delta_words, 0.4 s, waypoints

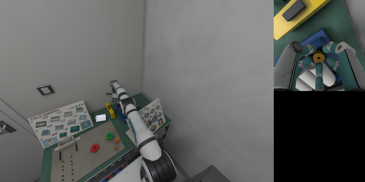R -231 760 796, 1 100 0, 81 0 58, 36, tips 0 -26 147, 25 -8 147, 15 21 146, -16 21 147, -25 -8 146. Base. Camera 906, 0 60 80, 100 0 0

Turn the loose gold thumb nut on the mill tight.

R right 0 ccw 49 close 1i500500500m500500500r500500500l500500500 B500500500
